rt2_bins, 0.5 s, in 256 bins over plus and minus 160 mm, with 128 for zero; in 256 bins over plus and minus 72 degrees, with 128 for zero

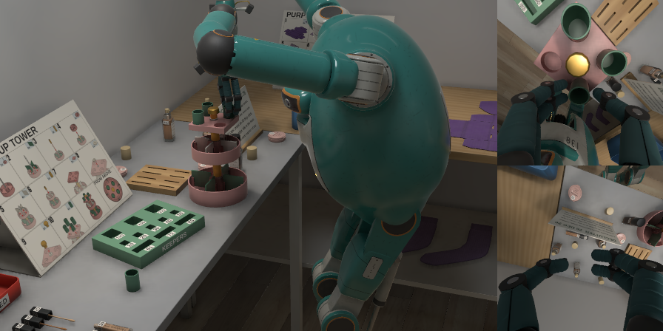R 342 -335 307, -1 0 -100, 5 100 0, 30, tips 0 -24 130, 12 23 131, -12 23 131. L 339 0 243, -2 1 -100, 30 -95 -2, 37, tips 0 28 146, 12 -27 147, -12 -26 147. Base. Camera 293 1791 914, 0 -91 -42, -100 2 -4

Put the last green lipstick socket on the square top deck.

0 128 128 128 128 128 128 196 128 128 128 128 128 128 128 128 128 129 130 149 128 128 128 170 128 128 128 128 128 128 128 128 128 128 128 128
